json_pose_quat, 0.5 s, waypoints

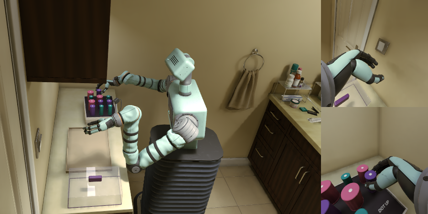R 514 -388 963, 57 48 -67, 67 -75 3, 30, tips 13 16 105, 18 59 105, 3 58 106. L 526 286 1176, 88 -25 -39, -30 -95 -8, 31, tips 13 -17 104, 18 -61 105, 4 -61 105. Base. Camera 432 1388 2013, -16 -83 -53, -99 10 14
{"right": {"position": [0.514, -0.388, 0.963], "rotation": [0.130, -0.852, -0.332, -0.384], "gripper": 0.030, "thumb": [0.013, 0.016, 0.105], "index": [0.018, 0.059, 0.105], "middle": [0.003, 0.058, 0.106]}, "left": {"position": [0.526, 0.286, 1.176], "rotation": [0.052, 0.821, -0.150, 0.548], "gripper": 0.031, "thumb": [0.013, -0.017, 0.104], "index": [0.018, -0.061, 0.105], "middle": [0.004, -0.061, 0.105]}, "base": [0.000, 0.000, 0.000]}

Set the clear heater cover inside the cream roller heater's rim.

{"right": {"position": [0.485, -0.439, 1.018], "rotation": [0.084, -0.890, -0.216, -0.393], "gripper": 0.045, "thumb": [0.013, 0.010, 0.105], "index": [0.018, 0.067, 0.105], "middle": [0.003, 0.068, 0.106]}, "left": {"position": [0.493, 0.330, 1.079], "rotation": [0.010, 0.898, -0.037, 0.439]}}
